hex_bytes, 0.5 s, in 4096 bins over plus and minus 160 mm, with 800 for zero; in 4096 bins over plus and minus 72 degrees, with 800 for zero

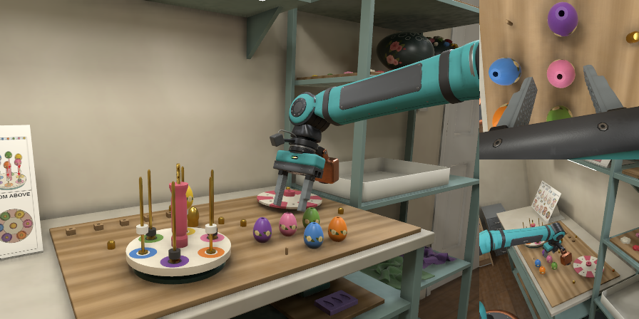R 120 230 805, -23 94 -25, -73 0 69, 58. Base. Camera 318, 0 16 99, 100 -1 0

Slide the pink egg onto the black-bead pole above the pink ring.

74C7FA9D480580380178A800800800
